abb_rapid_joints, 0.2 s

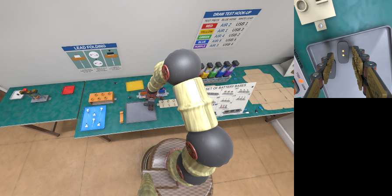R joints -20 16 40 101 0 23 -66, 478 161 50, 0 0 -100, -100 7 -1, 40. Torso joints 255. Base. Camera 44 194 930, 51 0 -86, 1 -100 0
MoveAbsJ [-19.7,15.9,39.7,101.2,-0.3,22.7,-65.8], vmax, fine, tool0;
g_MoveTo 40.0;
Set_torso [254.9];
Set_base [0.0,0.0,0.0];

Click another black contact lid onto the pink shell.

MoveAbsJ [-19.7,17.8,40.5,100.3,-0.3,21.0,-65.6], vmax, fine, tool0;
Set_base [0.2,0.1,0.0];
